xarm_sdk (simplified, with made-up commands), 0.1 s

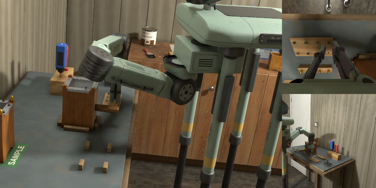R 413 -234 70, 0 1 -100, 26 97 1, 20. Base. Camera 743 1423 816, -24 -89 -39, -97 21 10
arm.set_servo_cartesian([412.8, -234.0, 70.1, 179.6, -0.1, 165.2])
arm.set_gripper_position(142)
base.move(0.0, 0.0, 0.0)

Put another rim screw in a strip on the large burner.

arm.set_servo_cartesian([412.2, -234.3, 62.1, 180.0, 0.0, 165.2])
base.move(0.1, 0.0, 0.0)
